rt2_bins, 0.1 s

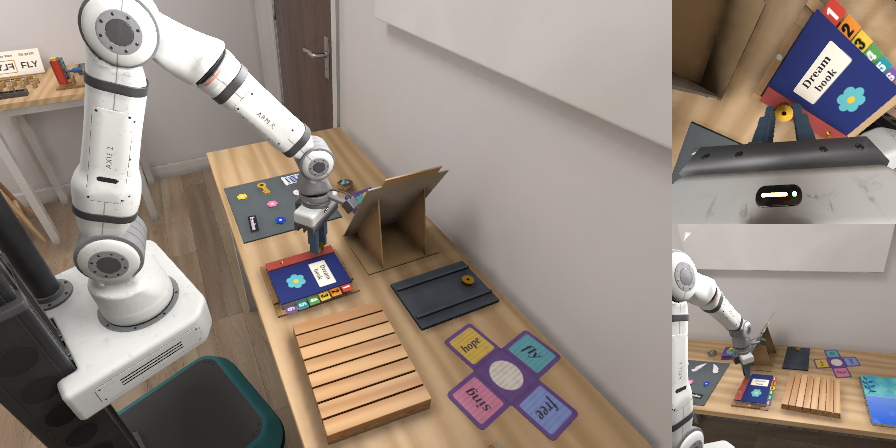R 422 -179 54, -1 0 -100, -95 -32 1, 24. Base. Camera -20 -723 669, 53 58 -62, 73 -69 -2

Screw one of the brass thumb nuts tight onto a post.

0 128 128 127 128 128 128 255 128 128 128
